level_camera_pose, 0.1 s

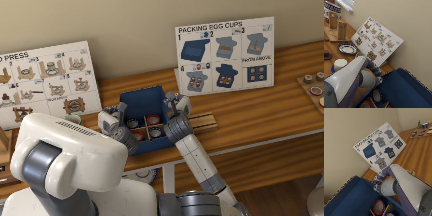R -8 892 836, -57 46 68, 79 8 61, 0, tips 15 41 124, 25 54 125, 7 54 125, -10 43 56, -22 42 51. L -187 891 791, 27 47 84, 96 -5 -28, 0, tips 16 -40 124, 22 -53 125, 8 -53 125, -10 -42 56, -22 -42 51. Base. Camera 1065, -2 74 67, 100 3 0
R498723459443546568579508561000t500500500i500500500m500500500r500500500l500500500 L453723448527547584596495472000t500500500i500500500m500500500r500500500l500500500 B500500500

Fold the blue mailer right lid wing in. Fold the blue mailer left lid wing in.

R498724459442546567578509561000t505528487i496488494m497485492l501499500 L454723448528547584596495471000t503473487i498513494m497515492
